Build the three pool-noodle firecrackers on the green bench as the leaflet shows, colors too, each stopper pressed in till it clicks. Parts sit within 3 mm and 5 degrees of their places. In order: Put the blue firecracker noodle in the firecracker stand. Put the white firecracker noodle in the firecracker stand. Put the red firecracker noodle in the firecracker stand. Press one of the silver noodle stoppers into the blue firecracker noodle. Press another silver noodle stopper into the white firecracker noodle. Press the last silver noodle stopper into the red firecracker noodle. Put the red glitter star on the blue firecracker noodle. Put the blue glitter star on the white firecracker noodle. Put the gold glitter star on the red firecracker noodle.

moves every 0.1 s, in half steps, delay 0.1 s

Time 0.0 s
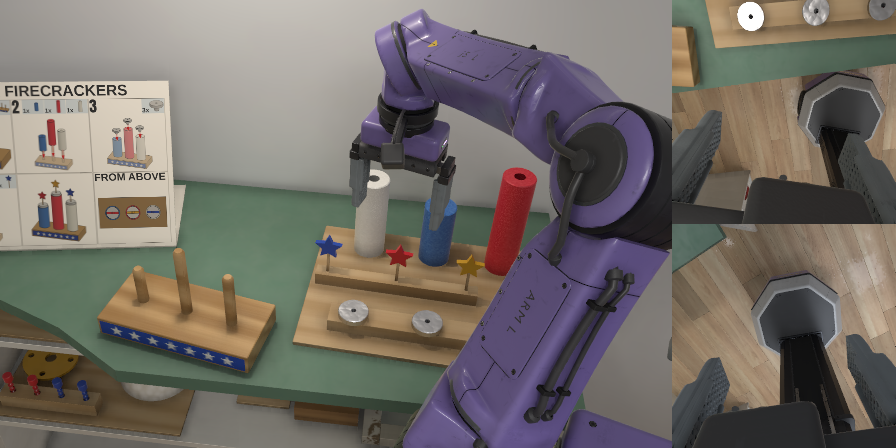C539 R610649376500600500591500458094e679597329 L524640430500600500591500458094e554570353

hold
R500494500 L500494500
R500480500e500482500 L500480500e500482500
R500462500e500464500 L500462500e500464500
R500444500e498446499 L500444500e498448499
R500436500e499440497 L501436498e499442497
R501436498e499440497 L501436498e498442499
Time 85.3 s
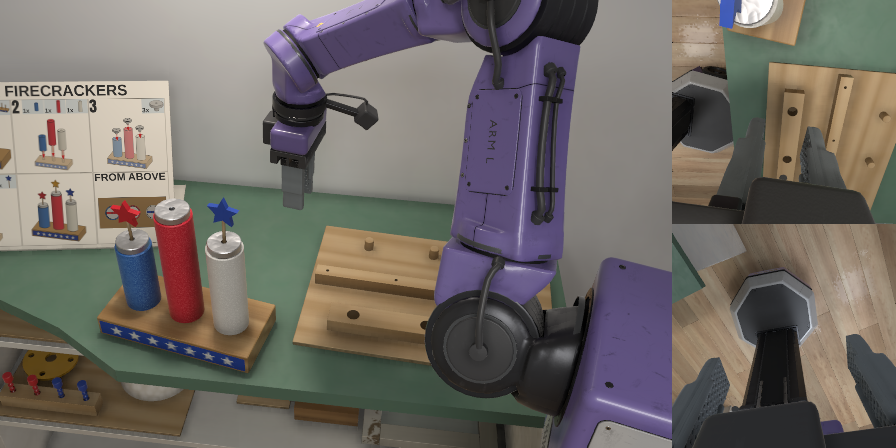C539 R643633389500600500593500464094e712586342 L494654453498600498527502596030e543558400

L625562527e561518509
L628558526502496497500e562520508
L628554526501496498500e560522508
L627556528501494498500e558526507
L626556529e557530509
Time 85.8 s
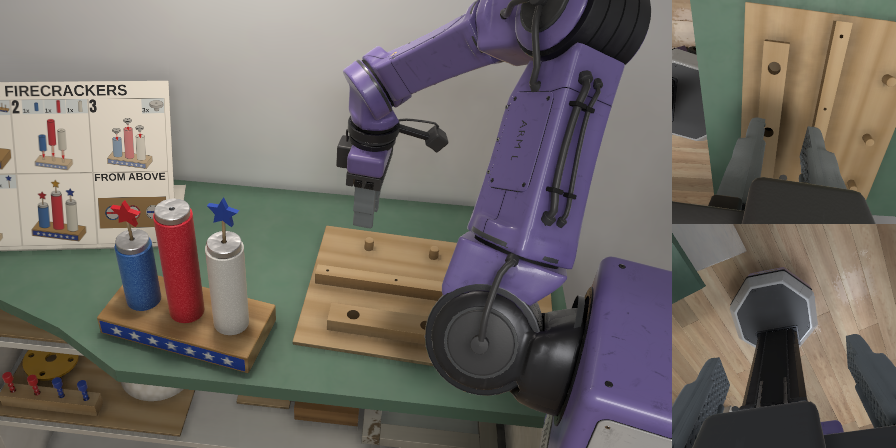C539 R643633389500600500593500464094e712586342 L519666459499600499524501597030e556562402

L626558529501494498500e551532511
L624558528e537528512
L624560528502496497500e531528515
L622562527502496497500e520528521
L613562527502496497500e517530523
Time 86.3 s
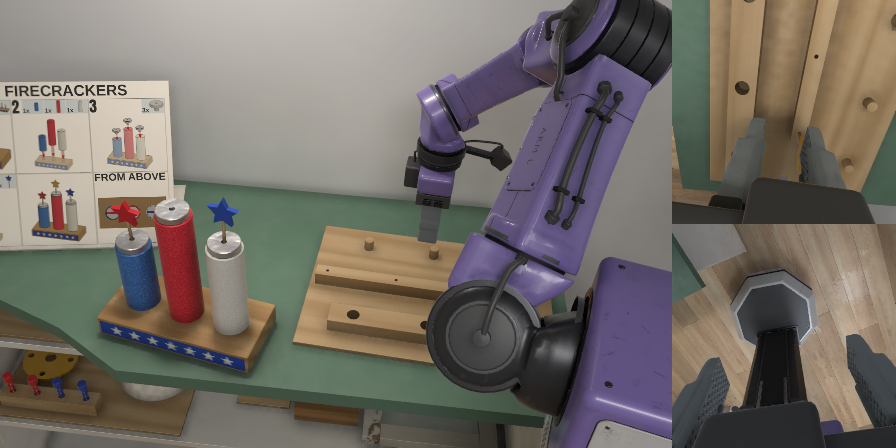C539 R643633389500600500593500464094e712586342 L541677464499600499520501598030e566568405

L601558525501496498500e509530525
L576548520e506526522
L554536514503496499500
L530522508
hold
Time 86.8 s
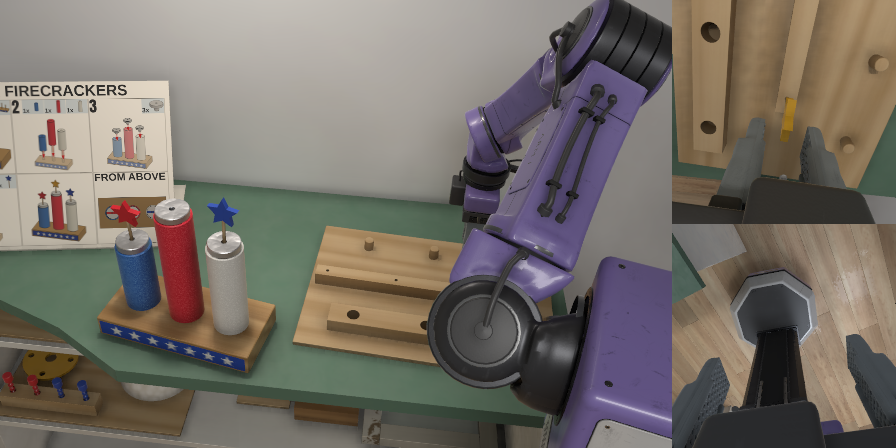C539 R643633389500600500593500464094e712586342 L561688469500600500518500598030e569574409

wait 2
L500500500
hold
L500508500
L500524500
L499544502
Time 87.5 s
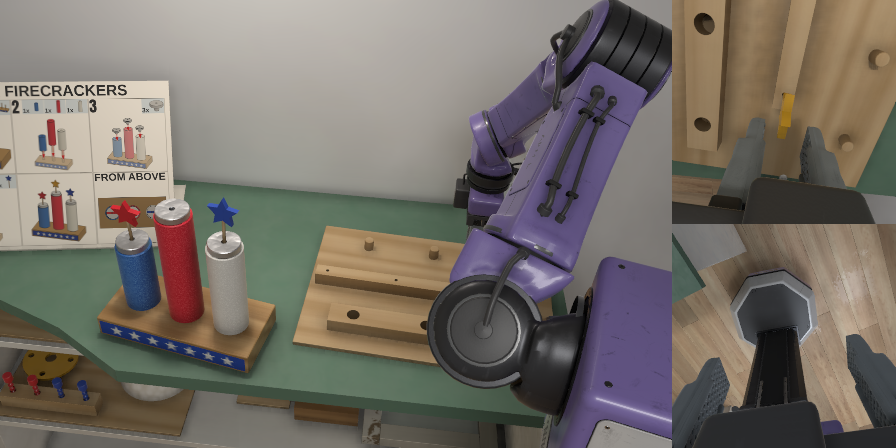C539 R643633389500600500593500464094e712586342 L562690469500600500517500599030e569575410

L497558501
L497560501
L497552501
L500536500
L500520500500500500500
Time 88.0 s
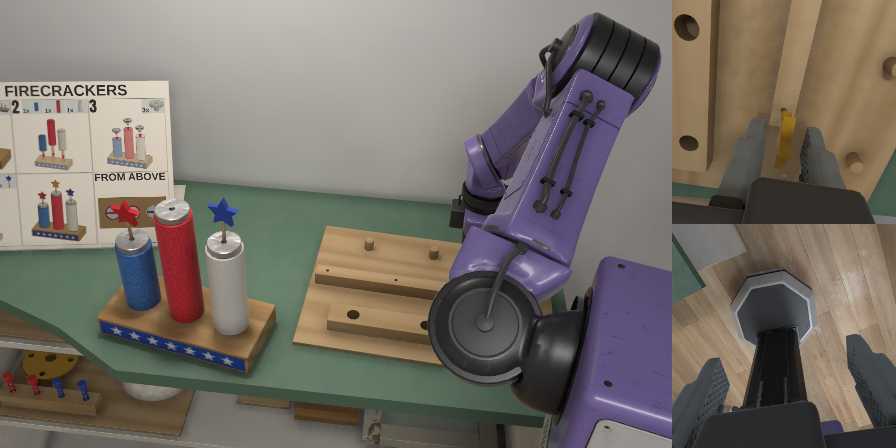C539 R643633389500600500593500464094e712586342 L561700469500600500517500599030e569581415

hold
hold
L500500500500500500470
hold
hold
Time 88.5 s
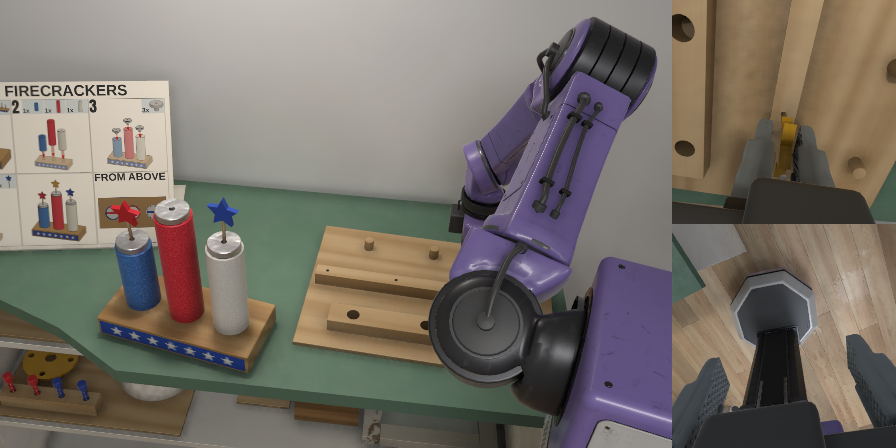C539 R643633389500600500593500464094e712586342 L562702469500600500517500599007e569583416

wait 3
L500478500
L498456499
L496438500
L489432499
L467432497500502500500
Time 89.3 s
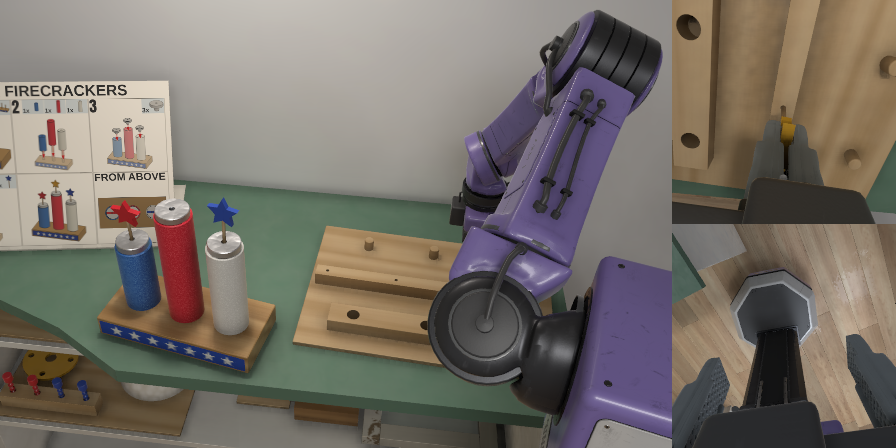C539 R643633389500600500593500464094e712586342 L562698469500600500517500599007e569579413

L441430494
L411428491498504499500
L391422489498504499500
L380422485
L375424485499504502500
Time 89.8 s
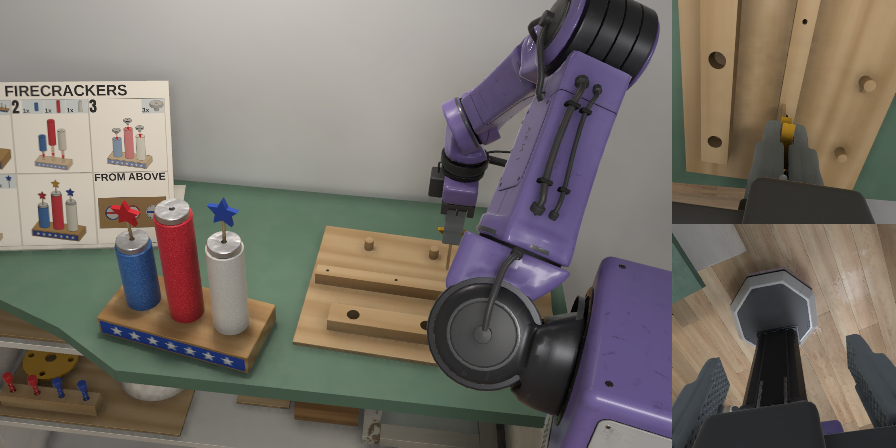C539 R643633389500600500593500464094e712586342 L549682468500600500519500598007e562569408

L372426483499504502500e445462476
L372430483499506502500
L370432482
L368434481499504502500
L364436481499504502500
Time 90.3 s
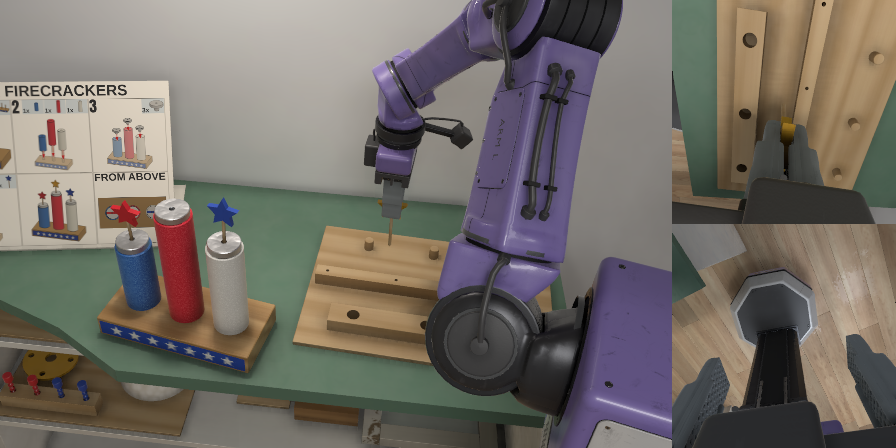C539 R643633389500600500593500464094e712586342 L524667465500600500522500598007e549561404

L364440481500504500500
L365442479500504500500
L365442479500504500500
L365442479499504502500
L366440482499504502500
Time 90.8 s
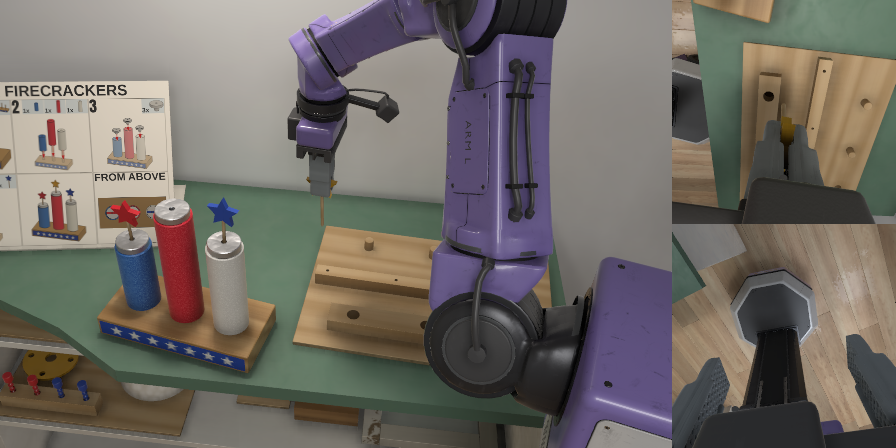C539 R643633389500600500593500464094e712586342 L500656462501600500524499597007e535558400

L366436485499504502500e437506497
L370430487499504502500e449512506
L369432484499504502500e447518509
L369440479499506502500e447524514
L373460472e444528514
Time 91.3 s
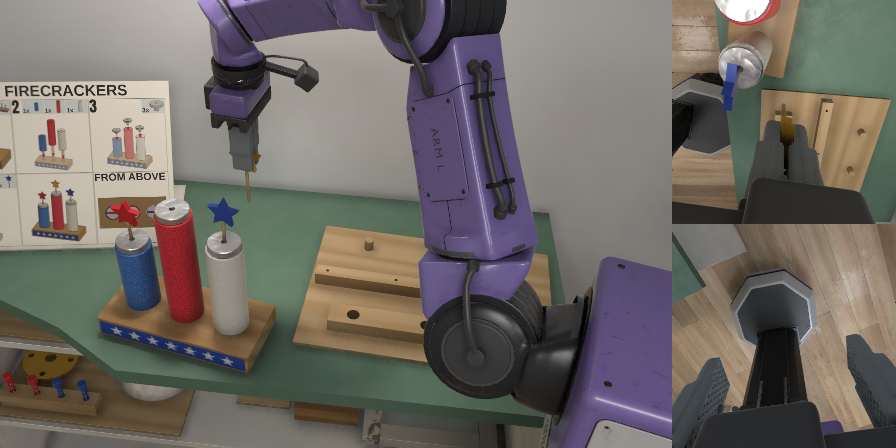C539 R643633389500600500593500464094e712586342 L470642458501600500528500596007e523559399

L382482468500504500500e443530512
L407500470
L432510478502502501500
L462510486
hold
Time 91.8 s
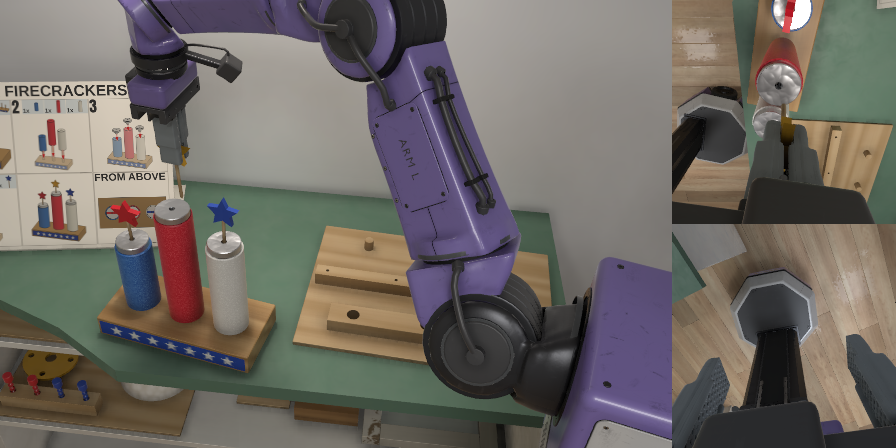C539 R643633389500600500593500464094e712586342 L448638453501600500530500595007e512564401

L497500498
hold
hold
hold
L499508502497500501500
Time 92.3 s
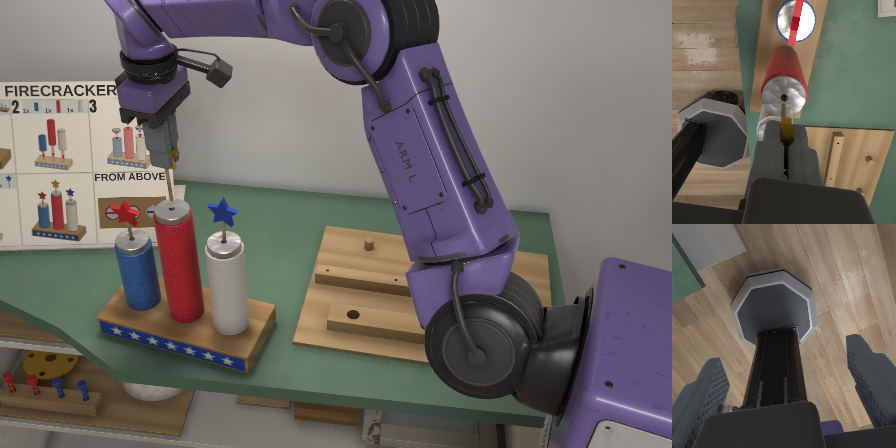C539 R643633389500600500593500464094e712586342 L446638452500600500530500595007e510565401

L501514503496500503500
L501518503495500504500
L501520503496500503500
L500524500
L500528500
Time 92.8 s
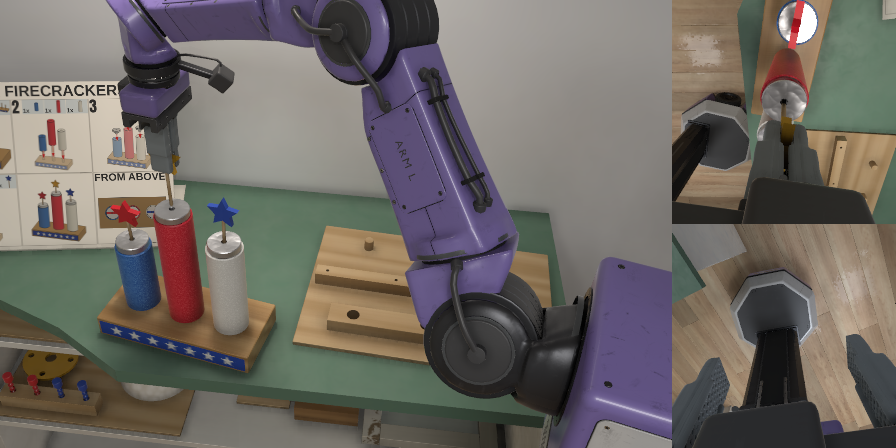C539 R643633389500600500593500464094e712586342 L446640453499600498530502595007e511566403

L500530500
L500530500
L500526500
L501520498
L501512498
